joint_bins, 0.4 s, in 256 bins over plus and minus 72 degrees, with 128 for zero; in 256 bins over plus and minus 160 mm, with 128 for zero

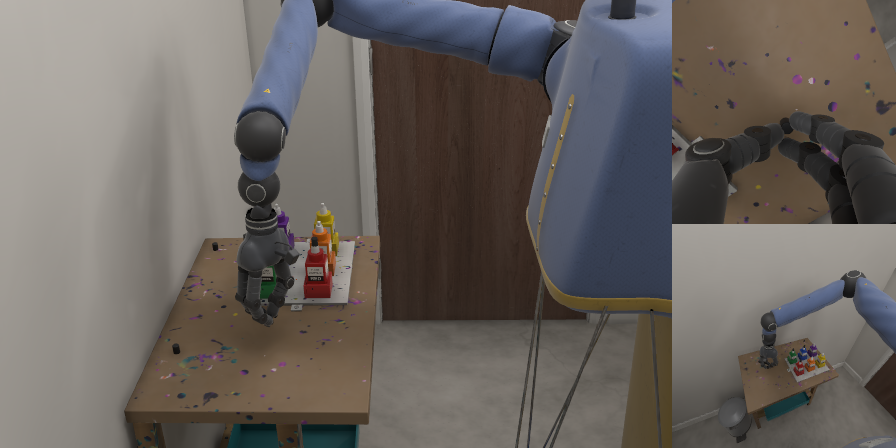R joints 104 16 -113 107 -65 5 129, 691 52 92, 3 5 -100, 62 78 6, 0, tips 0 -11 176, 15 15 179, -15 5 176. Torso joints 722. Base. Camera 412 1325 946, 9 -88 -46, -100 -7 -6

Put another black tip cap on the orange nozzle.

135 145 127 142 127 128 126 0 128 128 128 128 128 128 128 128 128 128 128 128 128
